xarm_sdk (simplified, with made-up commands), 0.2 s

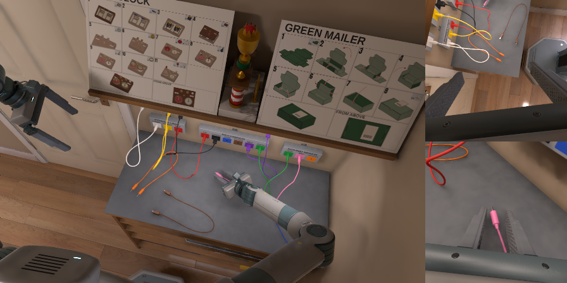R 684 -210 22, 53 60 -60, 74 -67 0, 35. L 504 271 489, 13 -41 -90, -96 -29 0, 128. Base. Camera 81 -250 1285, 52 8 -85, 21 -98 4
right.set_servo_cartesian([684.3, -209.7, 21.6, -179.5, -53.0, 47.7])
right.set_gripper_position(234)
left.set_servo_cartesian([504.1, 270.7, 489.3, -179.9, -25.5, -73.4])
left.set_gripper_position(847)
base.move(0.0, 0.0, 0.0)

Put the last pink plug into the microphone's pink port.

right.set_servo_cartesian([685.0, -209.8, 16.5, -179.7, -52.9, 47.7])
left.set_servo_cartesian([504.2, 270.7, 489.3, -179.9, -25.6, -73.4])
left.set_gripper_position(850)
base.move(-0.1, 0.1, 0.0)
